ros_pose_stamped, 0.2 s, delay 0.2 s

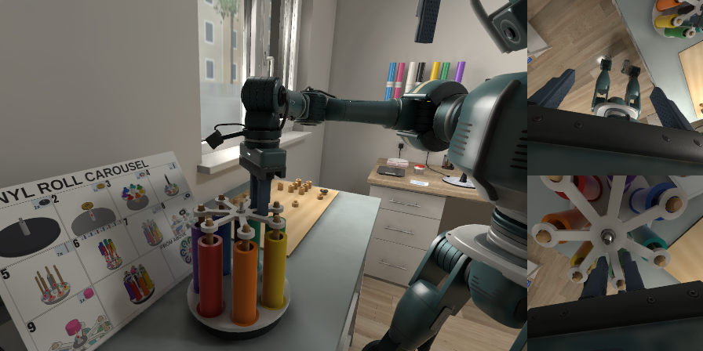R 542 -128 213, 0 0 -100, 10 -100 0, 22. L 401 115 503, 0 0 -100, 0 -100 0, 110. Base. Camera 699 343 426, -31 -90 -29, -95 32 4
right_pose: {position: {x: 0.5418, y: -0.1281, z: 0.2128}, orientation: {x: -0.999, y: -0.048, z: -0.001, w: 0.001}}
right_gripper: {position: 0.0220}
left_pose: {position: {x: 0.4005, y: 0.1145, z: 0.5028}, orientation: {x: 1.000, y: 0.001, z: 0.000, w: 0.000}}
left_gripper: {position: 0.1100}
base: {forward: 0.0000, left: 0.0000, turn_left: 0.000}

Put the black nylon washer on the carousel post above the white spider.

right_pose: {position: {x: 0.5438, y: -0.1441, z: 0.2403}, orientation: {x: -1.000, y: -0.027, z: -0.001, w: 0.001}}
left_pose: {position: {x: 0.4006, y: 0.1145, z: 0.5027}, orientation: {x: 1.000, y: 0.001, z: 0.000, w: 0.000}}
base: {forward: -0.0001, left: 0.0001, turn_left: 0.000}
